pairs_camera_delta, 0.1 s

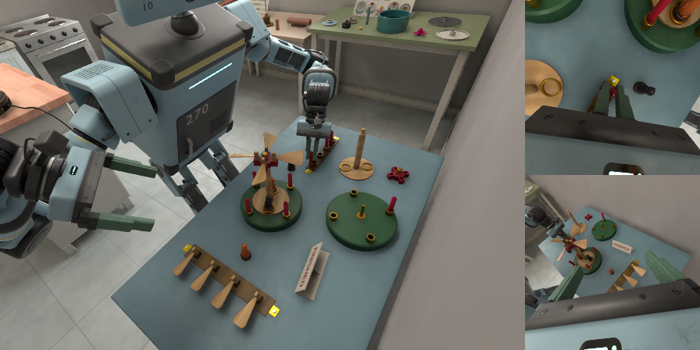R -192 35 452, 84 23 50, 23 67 -70, 110. L 172 -67 957, -4 92 39, -95 -16 28, 12. Base. Camera 700, -10 -71 -70

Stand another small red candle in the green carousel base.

R: position x=+0 y=+0 z=+0 | L: position x=-2 y=-13 z=-16 grip=-12
